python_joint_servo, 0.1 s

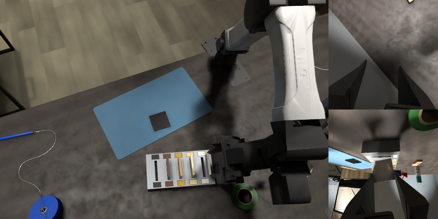R joints 66 28 84 76 138 86, 300 -10 86, 65 -38 -66, 37 91 -17, 49. L joints -17 -18 122 49 74 102, 372 303 154, 48 -14 -86, -81 -45 -38, 75. Camera 483 92 714, -21 -40 -89, -89 45 0
right.servo_j([1.145, 0.487, 1.462, 1.318, 2.416, 1.508])
right.gripper.move(0.049)
left.servo_j([-0.294, -0.309, 2.134, 0.861, 1.294, 1.779])
left.gripper.move(0.075)

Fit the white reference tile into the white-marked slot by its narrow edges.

right.servo_j([1.142, 0.488, 1.470, 1.312, 2.416, 1.508])
right.gripper.move(0.039)
